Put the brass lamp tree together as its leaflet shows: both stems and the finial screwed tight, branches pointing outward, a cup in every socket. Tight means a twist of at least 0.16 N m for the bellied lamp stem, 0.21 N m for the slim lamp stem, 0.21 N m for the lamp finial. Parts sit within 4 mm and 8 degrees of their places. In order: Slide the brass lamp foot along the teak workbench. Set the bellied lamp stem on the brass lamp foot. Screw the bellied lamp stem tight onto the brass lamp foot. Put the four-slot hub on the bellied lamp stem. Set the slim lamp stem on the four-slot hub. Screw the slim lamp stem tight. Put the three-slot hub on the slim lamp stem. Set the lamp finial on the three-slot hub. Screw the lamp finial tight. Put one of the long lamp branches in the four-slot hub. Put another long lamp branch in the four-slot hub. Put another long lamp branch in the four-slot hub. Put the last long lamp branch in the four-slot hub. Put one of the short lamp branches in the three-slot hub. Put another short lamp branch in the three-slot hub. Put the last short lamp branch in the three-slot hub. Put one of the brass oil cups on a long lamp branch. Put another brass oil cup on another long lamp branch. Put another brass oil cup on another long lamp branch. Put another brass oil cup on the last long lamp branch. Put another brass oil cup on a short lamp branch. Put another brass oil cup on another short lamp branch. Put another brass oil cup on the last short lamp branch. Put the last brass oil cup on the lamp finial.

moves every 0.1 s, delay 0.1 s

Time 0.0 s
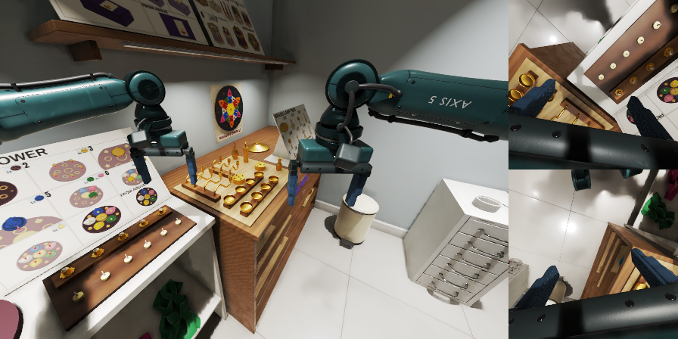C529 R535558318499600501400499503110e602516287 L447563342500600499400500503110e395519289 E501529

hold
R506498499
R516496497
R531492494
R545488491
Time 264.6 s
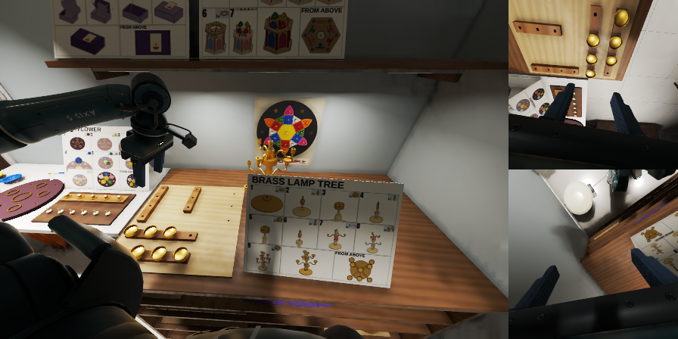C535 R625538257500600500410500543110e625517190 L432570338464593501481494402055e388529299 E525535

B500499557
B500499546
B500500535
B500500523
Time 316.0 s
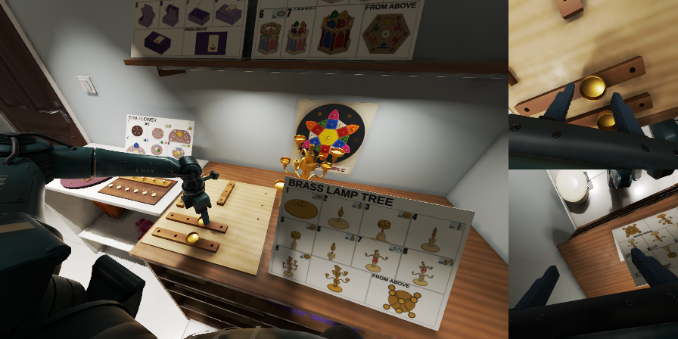C535 R625538257500600500410500543110e625517190 L453628351500600500562500422055e397541313 E525535

L501512500
L500508500
hold
L500501500
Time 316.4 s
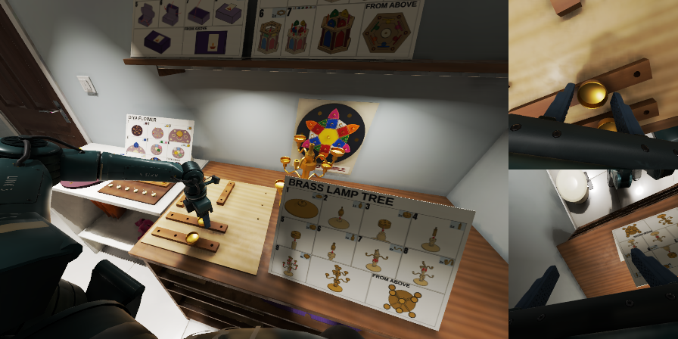C535 R625538257500600500410500543110e625516190 L453632351499600500562500422055e398543314 E525535

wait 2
L500500500500500500460
L500500500500500500460
L500500500500500500460
L500500500500500500460
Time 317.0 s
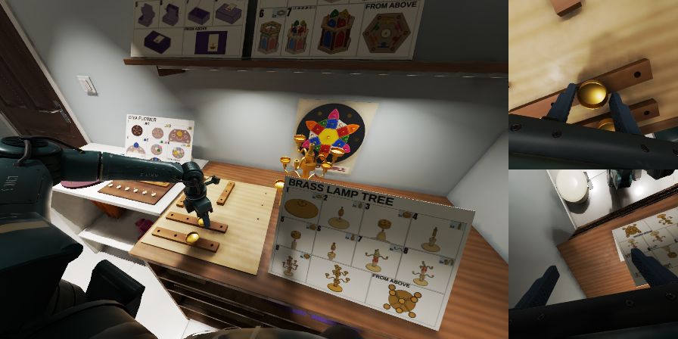C535 R625538257500600500410500543110e625516190 L453633351499600500562500422047e398543314 E525535

L500500500500500500490
L500500500500500500490
L500498500500500500490
L500494500
L501488500
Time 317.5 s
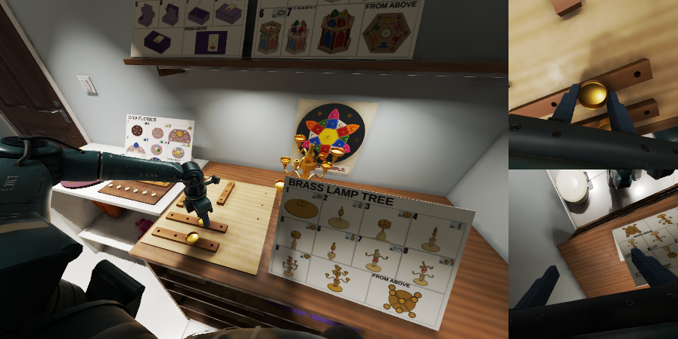C535 R625538257500600500410500543110e625516190 L453632351499600500562500422042e398543314 E525535

L502482500
L508475501
L518469502
L530464503
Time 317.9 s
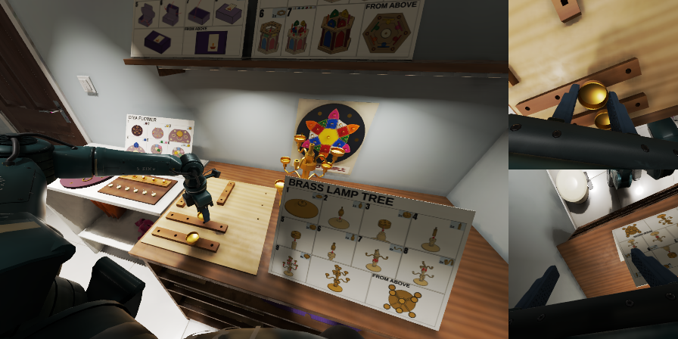C535 R625538257500600500410500543110e625516190 L456624351499600500563500422042e397541313 E525535

L541459504500500499500
L546456505
L547456505
L547456505501501500500e534478519
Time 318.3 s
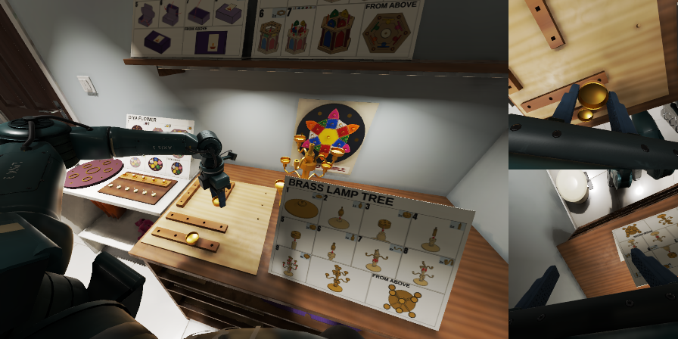C535 R625538257500600500410500543110e625516190 L473606353500600500563500422042e405536319 E525535

L547456505e536477517
L547456505e539477515
L547456505500500499500
L547455505
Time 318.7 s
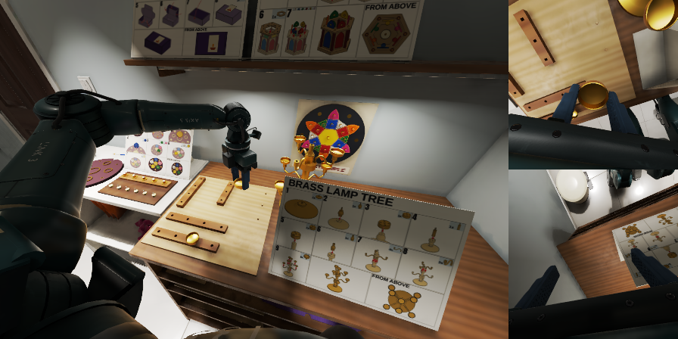C535 R625538257500600500410500543110e625517190 L495586356500600501562500421042e425525328 E525535

L547456505
L547459505501501499500
L546464505
L547473505
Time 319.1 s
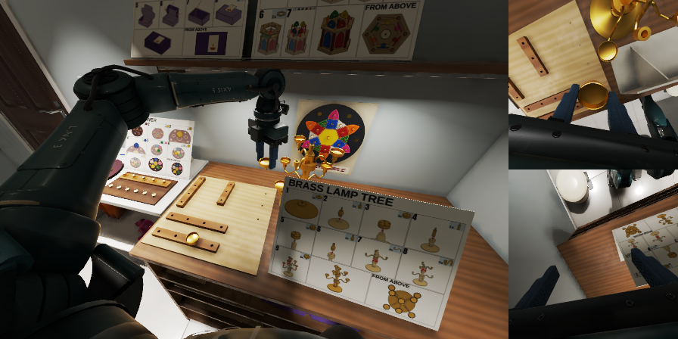C535 R625538257500600500410500543110e625517190 L515569358501600501561500421042e444518330 E525535

L548483506501500499500
L539492505
L520498502
L504500501
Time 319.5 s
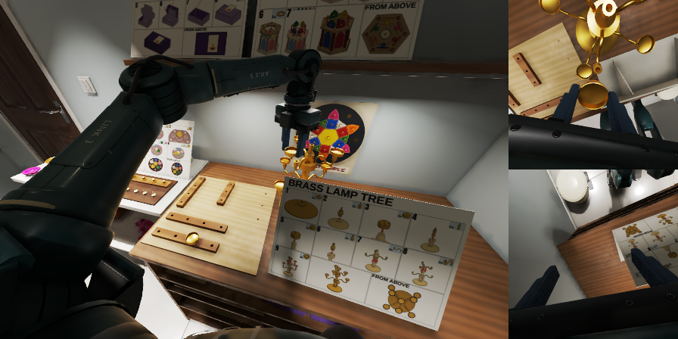C535 R625538257500600500410500543110e624517190 L530564359502600502561500421042e458517329 E525535

hold
hold
hold
L503501503
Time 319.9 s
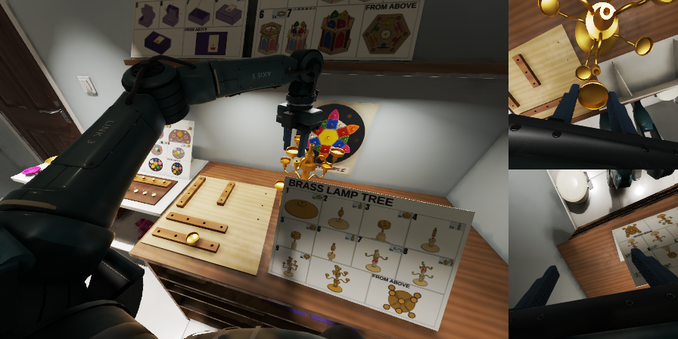C535 R625538257500600500410500543110e625517190 L530564359502600502561500421042e460517329 E525535

L506502505
L509504507500500501500
L510504507
L508504506
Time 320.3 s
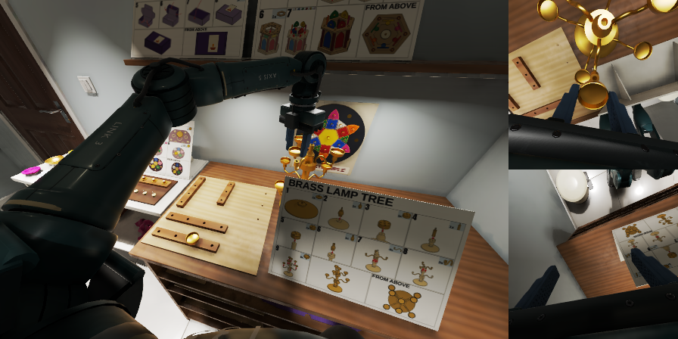C535 R625538257500600500410500543110e625517190 L533566362501600502561501421042e465518329 E525535

L505505504
L502506502
L501505500
L500505500
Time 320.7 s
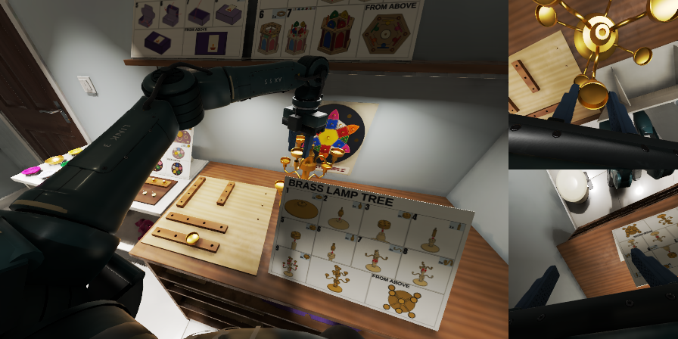C535 R625538257500600500410500543110e625517190 L535568363501600502561501421042e466519329 E525535

L500505500
L500506500
L500505500
L500503500
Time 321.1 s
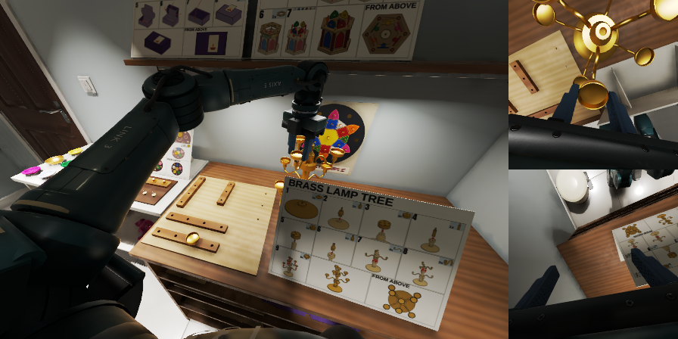C535 R625538257500600500410500543110e625517190 L535570363501600502561501421042e466520329 E525535

hold
hold
L501502500
L501504500
L501504500
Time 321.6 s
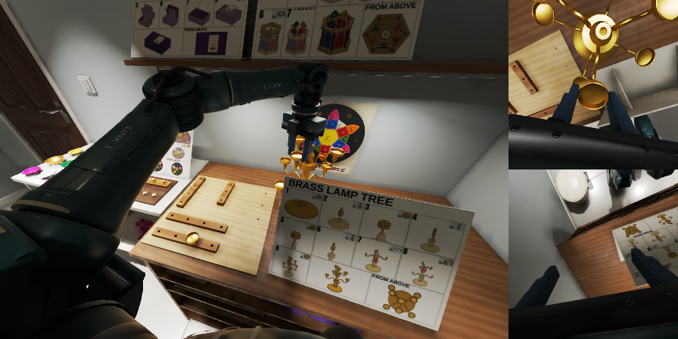C535 R625538257500600500410500543110e625517190 L535571363501600502561501421042e466521329 E525535

L500503500500500500513
hold
hold
hold
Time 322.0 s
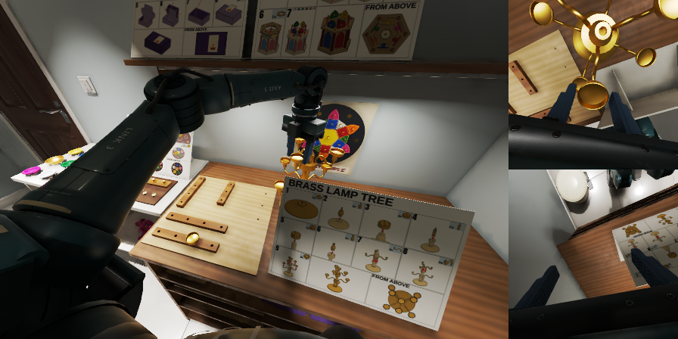C535 R625538257500600500410500543110e625517190 L535572363501600502561501421055e466521329 E525535

hold
hold
L499491498
L497481495
L490473486499500502500e491482495
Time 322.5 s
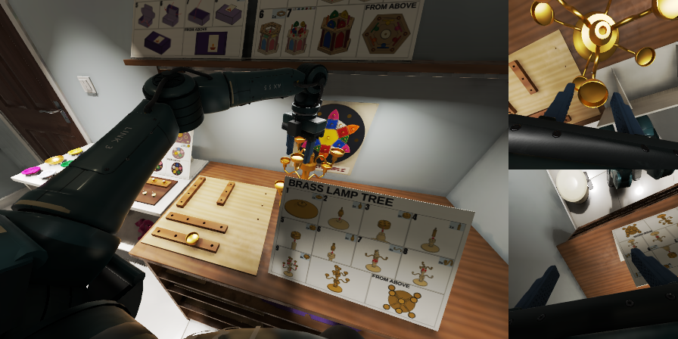C535 R625538257500600500410500543110e625517189 L534570362501600502561501421055e466520329 E525535

L483471477498500503500
L475470467497500504500
L469472461496500504500
L465482463496500504500
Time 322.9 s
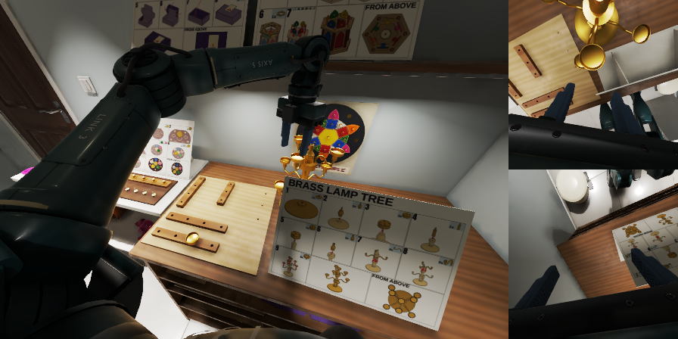C535 R625538257500600500410500543110e625517190 L527557352497600499561501421055e459513327 E525535

L463496470496500505500
L461514479495500505500
L459529486495499505500
L457540492495499505500
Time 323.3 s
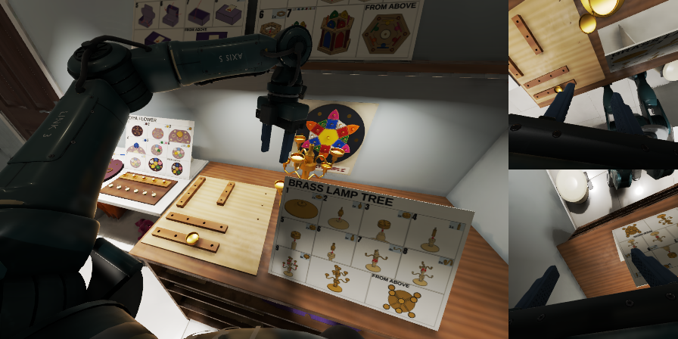C535 R625538257500600500410500543110e625517190 L511558341491599494561501421055e445511327 E525535

L457544494496500504500e464519500
L457546495496500504500e465519498
L457545495496500504500
L457545495496500505500
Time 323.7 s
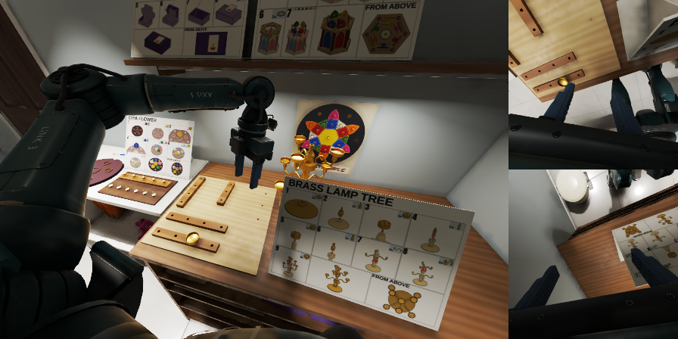C535 R625538257500600500410500543110e625517190 L491579338485598488562500421055e426521327 E525535

L457546495497499505500
L457546495497499504500
L458544495496500504500
L458544495496500504500
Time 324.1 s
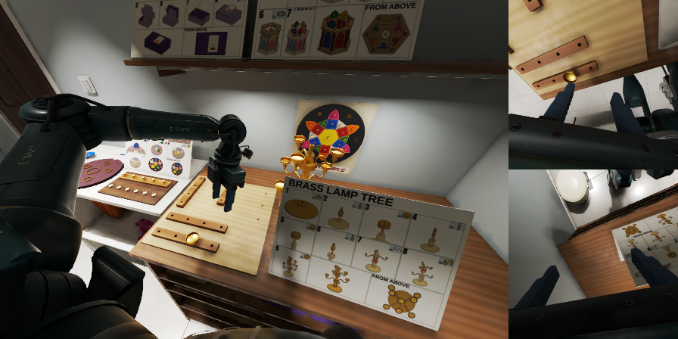C535 R625538257500600500410500543110e625517190 L474596336479596484562500422055e416529325 E525535

L458545496497500504500
L457546495497500504500e480514488
L458544495497500504500e483513489
L467534497498500504500
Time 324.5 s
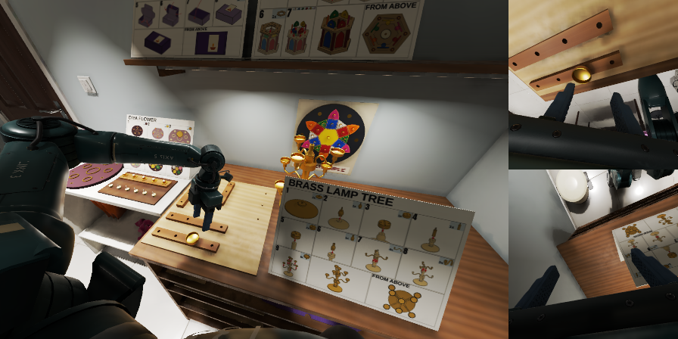C535 R625538257500600500410500543110e625517190 L457614334474594479562500422055e406536320 E525535

L476525497498499503500
L488512499
hold
hold
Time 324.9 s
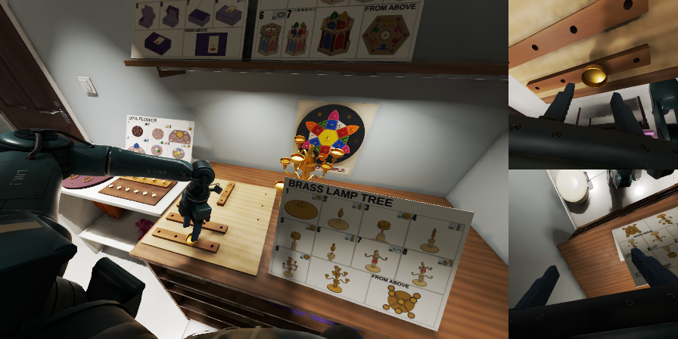C535 R625539257500600500410500543110e625517189 L448624333471593476563500422055e402541317 E525535

L500500500
hold
L500503500
L500505500
L500510500
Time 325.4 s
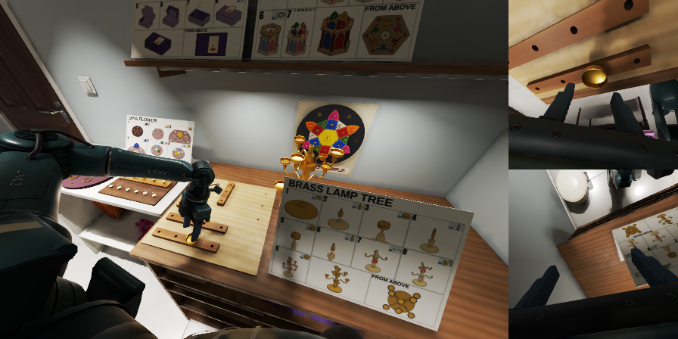C535 R625539257500600500410500543110e625517189 L448624333471593476563500422055e402541317 E525535

L500514500
L501516500
L501515500
L500512500
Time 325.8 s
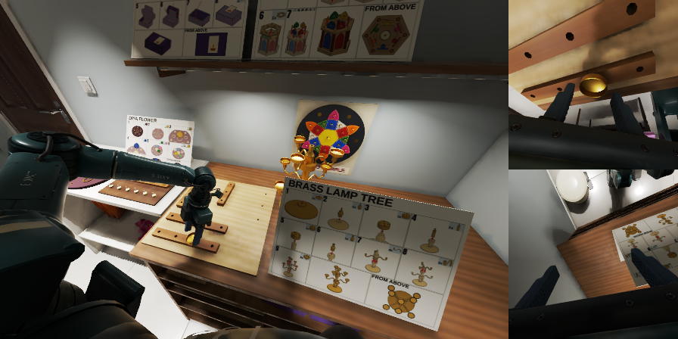C535 R625539257500600500410500543110e625517189 L448631333471593476563500422055e404543319 E525535

L500507500
L500503500
hold
hold
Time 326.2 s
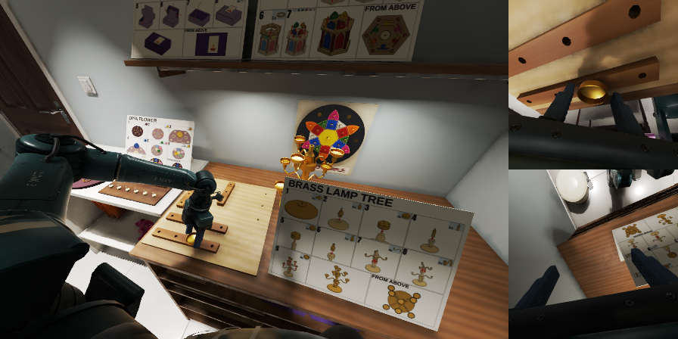C535 R625539257500600500410500543110e625517189 L448633333471593476563500422055e405544319 E525535

L500500500500500500460
L500500500500500500460
L500500500500500500460
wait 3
L500500500500500500460
L500500500500500500490
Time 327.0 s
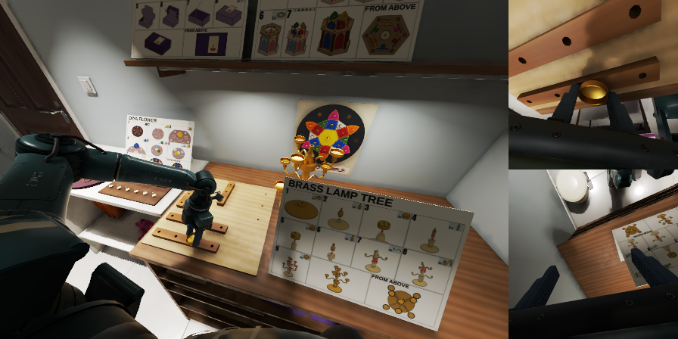C535 R625539257500600500410500543110e625517189 L448633333471593476563500422042e405544319 E525535

L500499500500500500490
L500496500500500500490
L501491500
L501485501499501500500
L503478501499503499500
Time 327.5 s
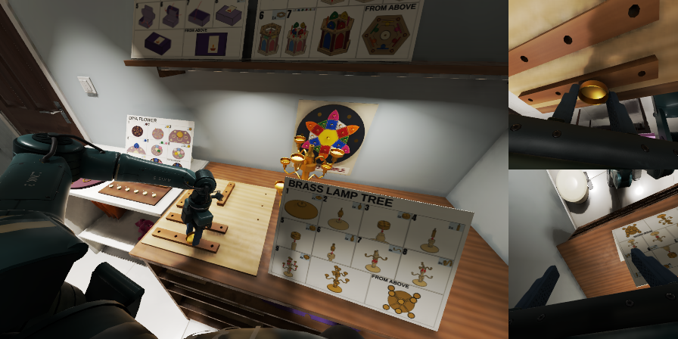C535 R625539257500600500410500543110e625517189 L448631333471593476563500422042e404543319 E525535

L511470505500508497500
L520463509500514494500
L530456514499521492500e512482507
L536451517499525491500
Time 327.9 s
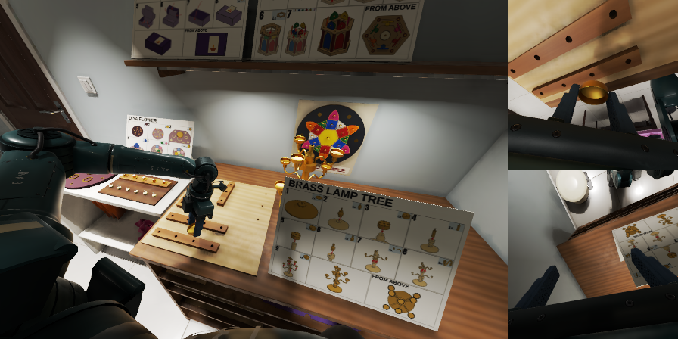C535 R625539257500600500410500543110e625517189 L453619335473594479553497416042e404540318 E525535

L539449517499527491500
L539449517500528492500
L539449518501528492500
L538450518501528493500
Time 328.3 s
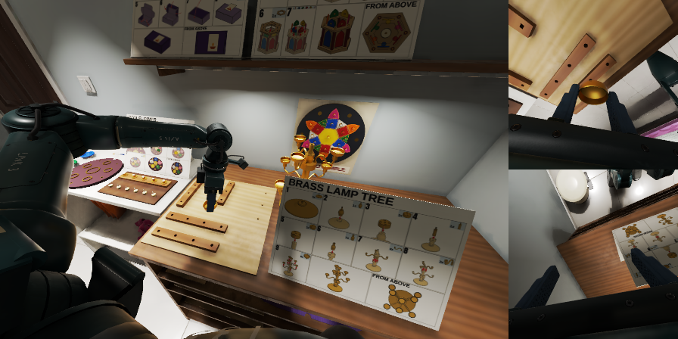C535 R625538257500600500410500543110e625516190 L468597342478597487517491402042e411531322 E525535

L538450518502528493500
L539449518502528494500e528477507
L539450518503529495500e531476506
L541452518503530495500e533478505
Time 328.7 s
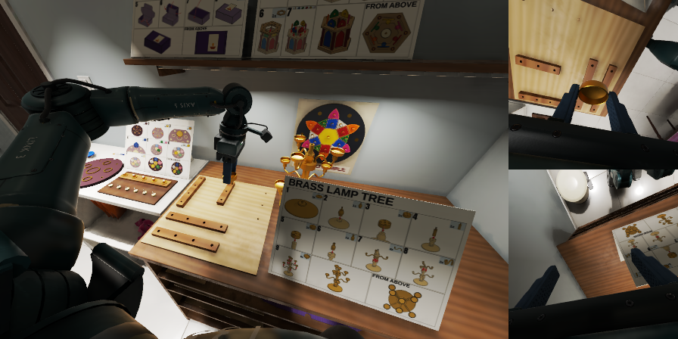C535 R625538257500600500410500543110e625517190 L485576350485599497476493403042e422523326 E525535

L544460520504533495500
L549469523506536496500
L554482526508540497500
L558491528509543498500
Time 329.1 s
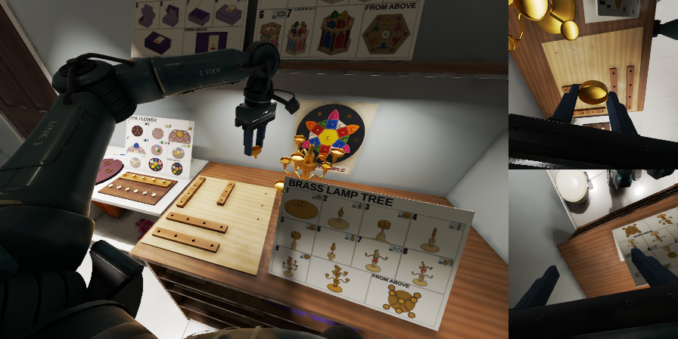C535 R625538257500600500410500543110e625517190 L503560358493599507434501425042e437516328 E525535

L560497529510544500500
L562499529512545501500
L563500529513545503500
L561500529514543504500
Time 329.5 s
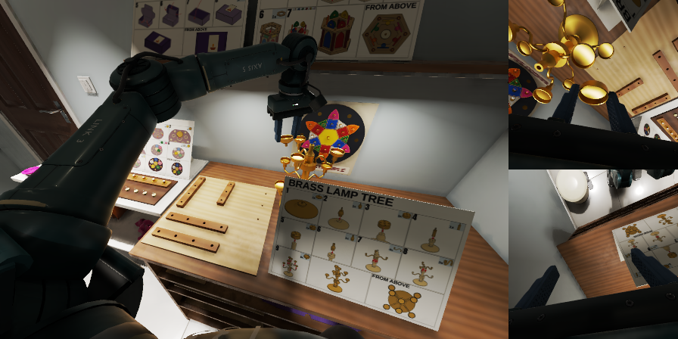C535 R625538257500600500410500543110e625517190 L528557369503598521403508478042e458516329 E525535

L550500524513535504500
L536500518510526503500
L519500510506514502500
L506500505
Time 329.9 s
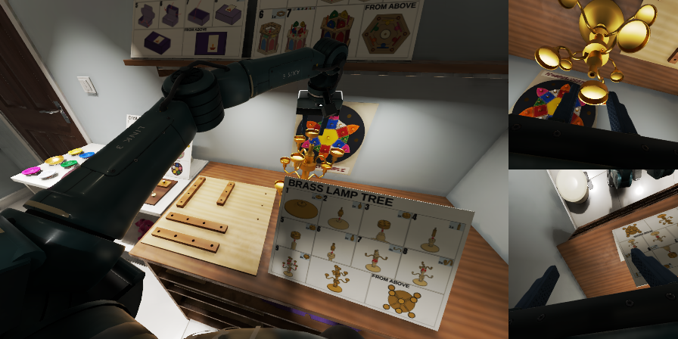C535 R625538257500600500410500543110e625517190 L549557379512594533405502530042e477519325 E525535

hold
hold
hold
hold
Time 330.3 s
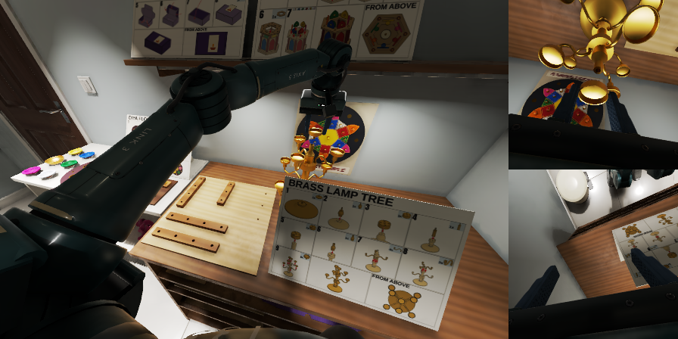C535 R625538257500600500410500543110e625517190 L551557380513593535406500534042e479519325 E525535

hold
L499501500
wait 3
L499502497
L497504495
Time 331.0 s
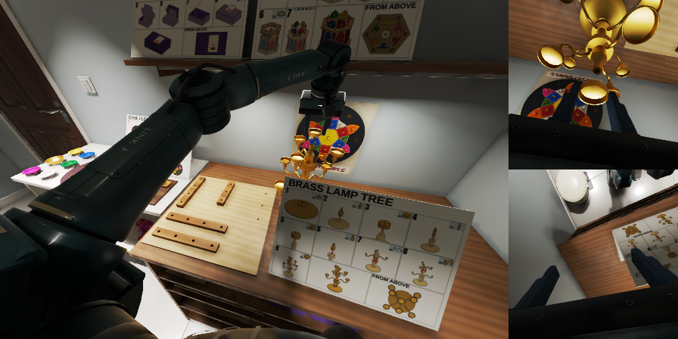C535 R625538257500600500410500543110e625517190 L551557380513593535406500534042e478519325 E525535

L497506495
L498506496
L500506498
L500506499
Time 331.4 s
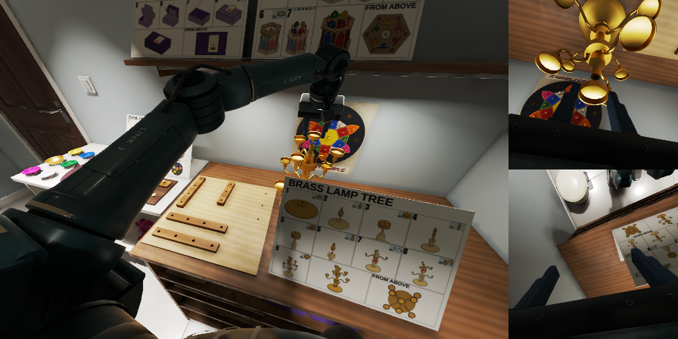C535 R625538257500600500410500543110e625517190 L549560378513593535406500534042e476520326 E525535

L500506500
L500505500
L500505500
L500506500
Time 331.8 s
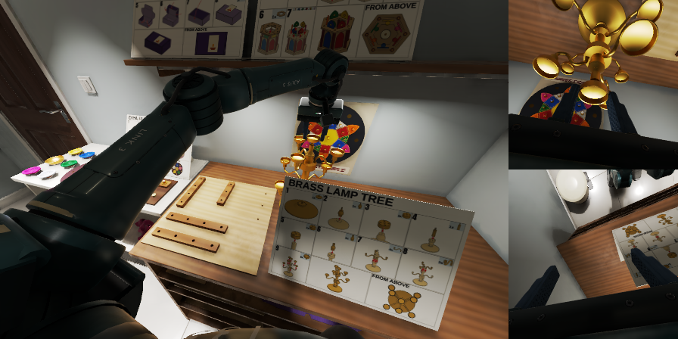C535 R625538257500600500410500543110e625517190 L550562378513593535406500534042e475521327 E525535

hold
L500501501
hold
hold
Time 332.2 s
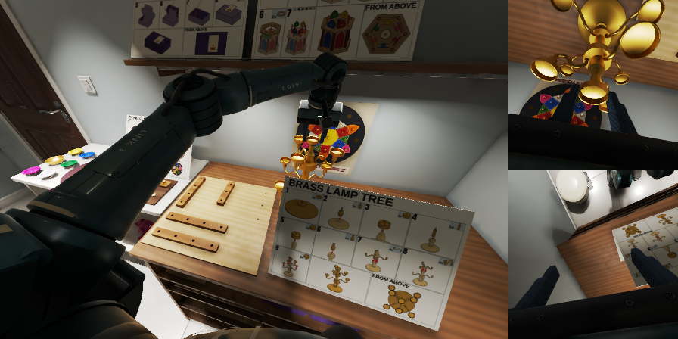C535 R625538257500600500410500543110e625517190 L550563378513593534406500534042e475521327 E525535

L500502500
L500505500
L500505501
L500503501500500500513
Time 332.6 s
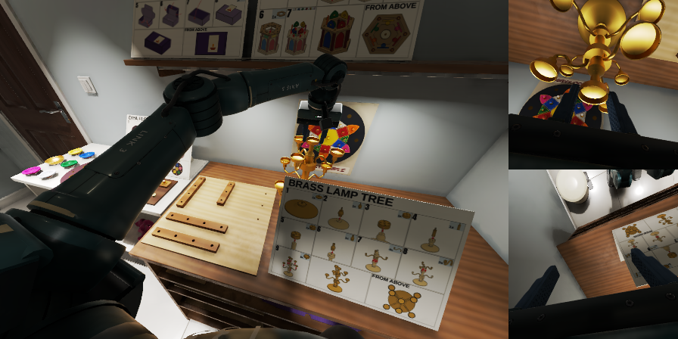C535 R625538257500600500410500543110e625517190 L550564378513593535406500534042e475522327 E525535

hold
hold
hold
hold
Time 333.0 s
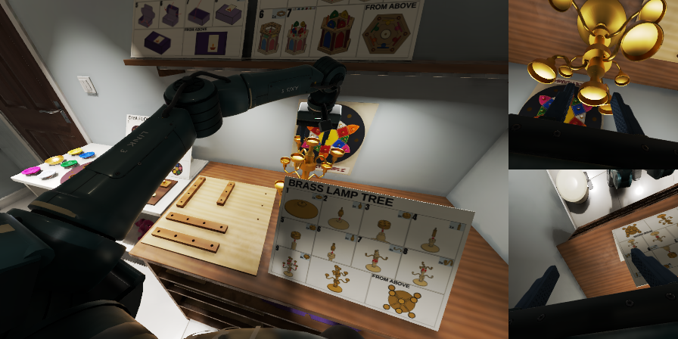C535 R625538257500600500410500543110e625517190 L550565378513593535406500534055e475522327 E525535

hold
L498492498
L493485495498499500500
L479484491495497501500e484488501
L465489488492495501500e470489504
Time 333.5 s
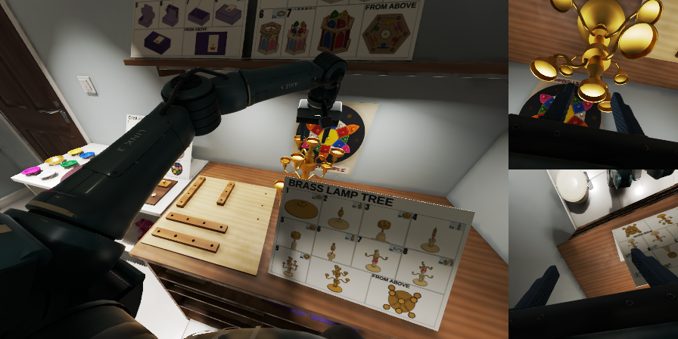C535 R625538257500600500410500543110e625517190 L548562377512593534406500534055e474521327 E525535

L451495486489492501500
L442499484487490502500
L437501483486490503500
L439501483486490503500
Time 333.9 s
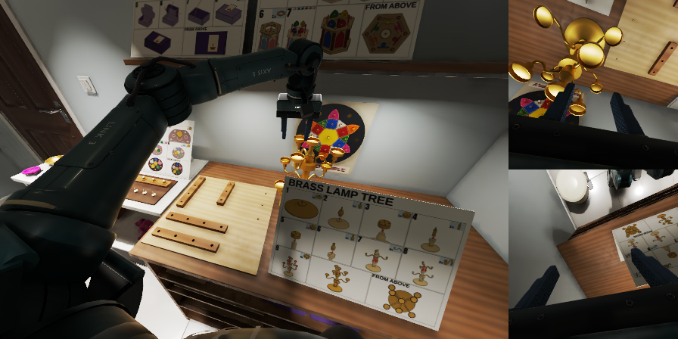C535 R625538257500600500410500543110e625517190 L530559372508597521403503523055e458517329 E525535

L445500485487491504500
L453500487488492504500
L467501490492494503500
L480501494495496502500
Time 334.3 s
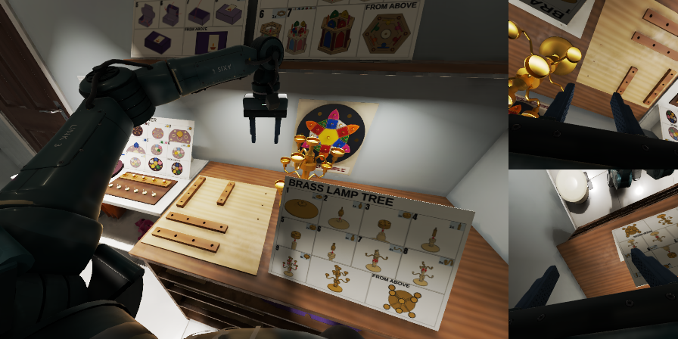C535 R625538257500600500410500543110e625517190 L507559366502600505401501510055e440519330 E525535

L491500497
L497500499
hold
hold
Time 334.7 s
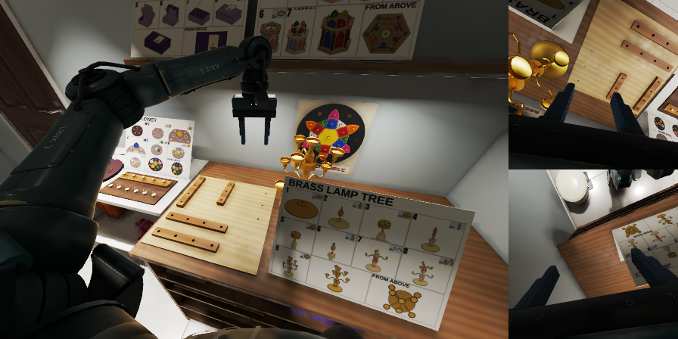C535 R625538257500600500410500543110e625517190 L501559364500600500400500507055e436519329 E525535

hold
hold
hold
hold
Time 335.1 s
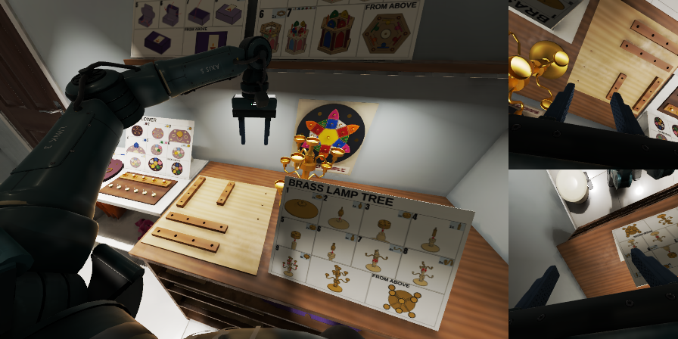C535 R625538257500600500410500543110e625517190 L501559364500600500400500507055e437519329 E525535

hold
hold
hold
hold
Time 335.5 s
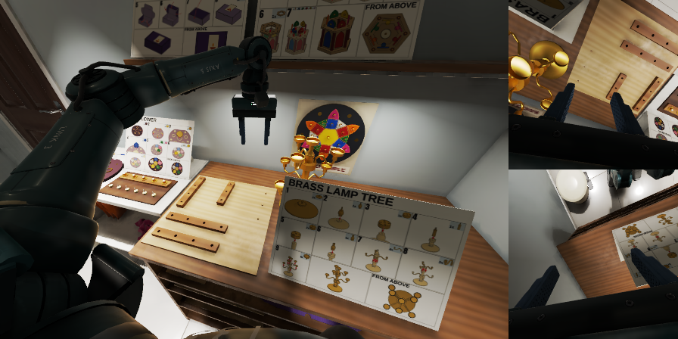C535 R625538257500600500410500543110e625517190 L501559364500600500400500507055e437519329 E525535

done
